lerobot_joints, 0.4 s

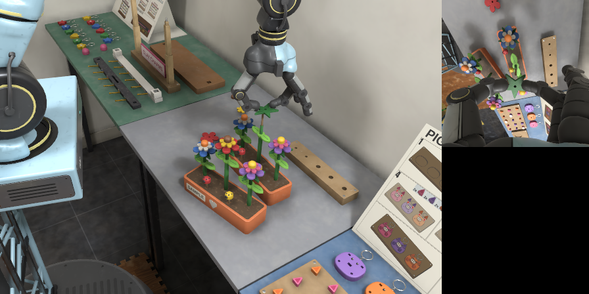R joints -21 22 -17 119 10 40 -2, 604 64 228, -1 1 -100, 100 -1 -1, 24, tips 0 -25 158, 30 100 174, 0 22 160, -30 100 174. Torso joints 497. Camera 276 -736 794, 21 75 -63, 97 -25 2
{"j1.pos": -21.0, "j2.pos": 22.2, "j3.pos": -17.1, "j4.pos": 119.1, "j5.pos": 10.5, "j6.pos": 40.3, "j7.pos": -2.3, "grip.pos": 16, "thumb_x.pos": 0.0, "thumb_y.pos": -25.4, "thumb_z.pos": 157.7, "index_x.pos": 30.3, "index_y.pos": 99.8, "index_z.pos": 173.7, "middle_x.pos": 0.0, "middle_y.pos": 21.9, "middle_z.pos": 160.1, "ring_x.pos": -30.3, "ring_y.pos": 100.5, "ring_z.pos": 173.7, "t1.pos": 497.0}

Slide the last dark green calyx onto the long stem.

{"j1.pos": -21.0, "j2.pos": 22.6, "j3.pos": -16.7, "j4.pos": 118.8, "j5.pos": 11.2, "j6.pos": 40.6, "j7.pos": -1.8, "grip.pos": 6, "thumb_x.pos": 0.0, "thumb_y.pos": -21.5, "thumb_z.pos": 155.8, "index_x.pos": 30.3, "index_y.pos": 99.9, "index_z.pos": 173.6, "middle_x.pos": 0.0, "middle_y.pos": 17.2, "middle_z.pos": 157.8, "ring_x.pos": -30.3, "ring_y.pos": 100.1, "ring_z.pos": 173.9, "t1.pos": 497.0}
